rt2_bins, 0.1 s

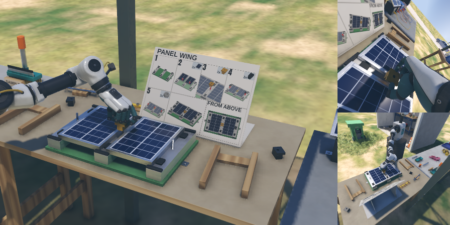R 361 -787 90, 0 -1 -100, -26 -97 1, 22, tips 17 21 107, 17 71 108, 6 45 63, -10 43 56, -22 41 51. Base. Camera -864 -1152 811, 87 15 -47, 17 -98 2

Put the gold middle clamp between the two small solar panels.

0 128 128 127 128 128 128 238 128 128 128 128 128 128 128 128 128 128 128 128 128 128 128 128 128 128
